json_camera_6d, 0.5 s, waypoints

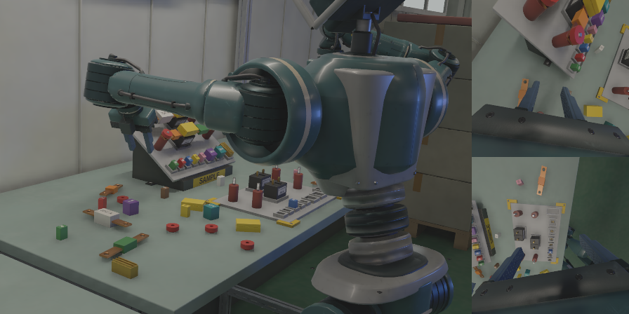R 238 -137 1544, -7 97 24, 96 13 -25, 110. L -249 -28 1509, 10 74 66, 95 14 -29, 43. Base. Camera 480, 7 -97 -24
{"right": {"position": [0.238, -0.137, 1.544], "rotation": [0.272, -0.217, 0.938, 0.960, 0.128, -0.248], "gripper": 0.110}, "left": {"position": [-0.249, -0.028, 1.509], "rotation": [0.308, -0.657, 0.688, 0.946, 0.136, -0.293], "gripper": 0.043}, "base": [0.000, 0.000, 0.000]}

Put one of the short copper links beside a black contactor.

{"right": {"position": [0.238, -0.137, 1.544], "rotation": [0.273, -0.217, 0.937, 0.960, 0.130, -0.249], "gripper": 0.110}, "left": {"position": [-0.330, 0.036, 1.504], "rotation": [0.259, -0.667, 0.699, 0.963, 0.123, -0.240], "gripper": 0.043}, "base": [0.000, 0.000, 0.000]}
